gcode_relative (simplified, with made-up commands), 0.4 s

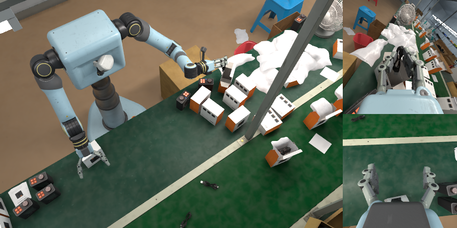R 567 -277 197, 67 -8 -74, -4 -100 7, 104. L 409 607 217, 5 97 -23, 83 8 55, 16. Camera 1110 -212 1489, -40 27 -88, 56 83 -1

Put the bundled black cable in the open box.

T1 G91 G1 X0.0 Y-0.1 Z0.0
T2 G91 G1 X-5.0 Y-5.1 Z-24.5 A-0.8 B-2.4 C2.5 S0.7
